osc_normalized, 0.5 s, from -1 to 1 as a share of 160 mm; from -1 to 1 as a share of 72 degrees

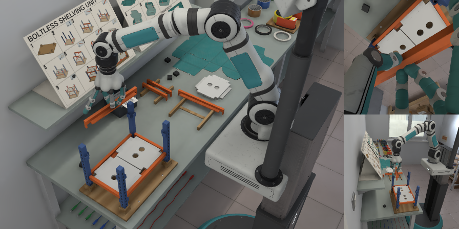R 565 234 354, -2 4 -100, -99 12 3, 7, tips 0 -12 146, 90 -29 145, 6 9 145, -6 9 146, -98 -32 141. Base. Camera -273 1051 1417, 41 -59 -70, -82 -57 1

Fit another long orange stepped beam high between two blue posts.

[0.020, 0.173, -0.216, -0.011, 0.007, 0.073, 0.86, 0.000, 0.000, 0.000, 0.000, 0.000, 0.000, 0.007, 0.004, 0.004, -0.007, -0.002, -0.001, 0.000, 0.000, 0.000, 0.000, 0.000, 0.000]
